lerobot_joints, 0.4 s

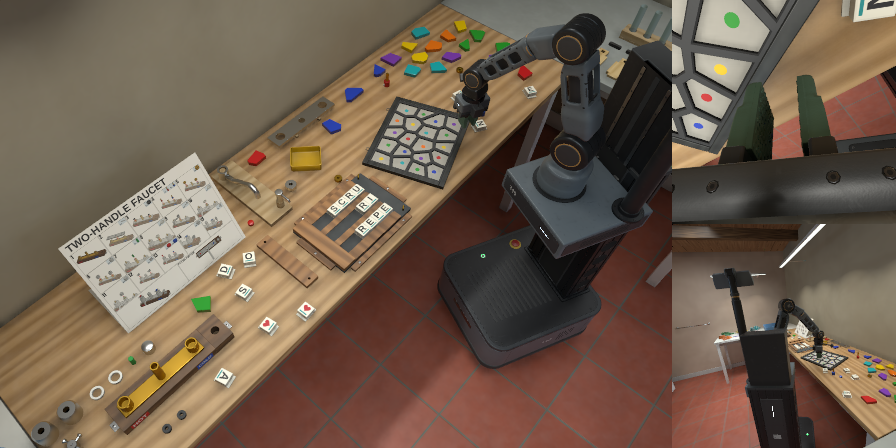R joints 64 13 129 0 38 28, 208 -309 95, 0 0 -100, -100 4 0, 22. Torso joints 516. Base. Camera 1080 772 1419, -20 -54 -82, -93 37 -1
{"j1.pos": 64.4, "j2.pos": 13.2, "j3.pos": 128.8, "j4.pos": 0.0, "j5.pos": 37.8, "j6.pos": 28.1, "grip.pos": 23, "t1.pos": 516.0, "forward.pos": 0.0, "left.pos": 0.0, "turn_left.pos": 0.0}

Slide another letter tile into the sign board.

{"j1.pos": 70.8, "j2.pos": 12.9, "j3.pos": 129.4, "j4.pos": 0.0, "j5.pos": 37.5, "j6.pos": 22.4, "grip.pos": 48, "t1.pos": 516.0, "forward.pos": -0.1, "left.pos": 0.0, "turn_left.pos": 0.0}
